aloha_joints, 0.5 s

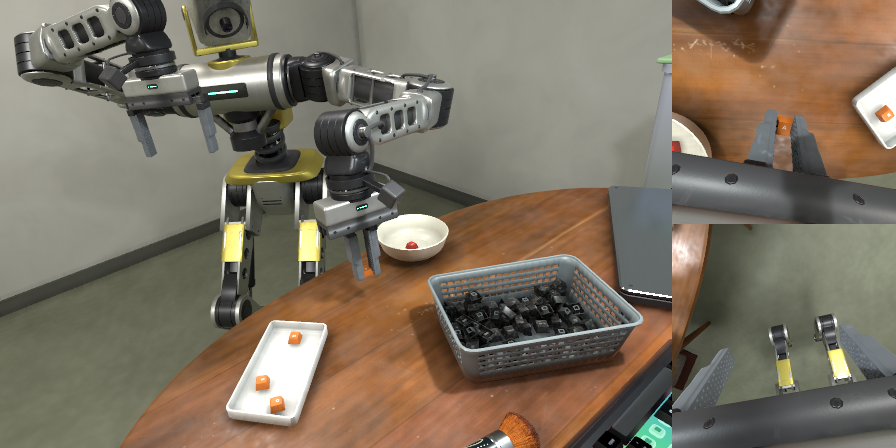R joints 115 6 -88 81 -66 98 -103, 401 39 242, 0 0 -100, 0 -100 0, 110. L joints 76 56 -70 86 74 -93 61, 514 360 65, 11 8 -99, 56 -83 0, 16. Torso joints 274. Camera 1039 456 432, -86 -22 -47, -18 98 -13
[1.318, 0.978, -1.223, 1.494, 1.295, -1.629, 1.071, 0.15, 2.002, 0.106, -1.536, 1.416, -1.156, 1.711, -1.794, 1.00, 0.274]

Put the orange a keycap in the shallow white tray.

[1.378, 0.732, -1.240, 1.202, 1.274, -1.597, 0.661, 0.00, 2.002, 0.106, -1.536, 1.415, -1.156, 1.711, -1.795, 1.00, 0.274]
